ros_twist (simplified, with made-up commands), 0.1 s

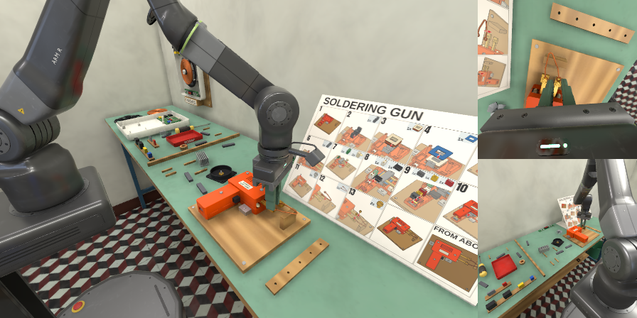R 480 -381 66, 0 0 -100, -94 -34 0, 14. Base. Camera 179 -667 402, 52 72 -47, 79 -61 -5

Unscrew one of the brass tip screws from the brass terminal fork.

twist: {linear: {x: 0.000, y: 0.000, z: 0.000}, angular: {x: -0.04, y: 0.02, z: -1.95}}
gripper: {position: 0.014}
cmd_vel: {linear: {x: 0.000, y: 0.000}, angular: {z: 0.00}}
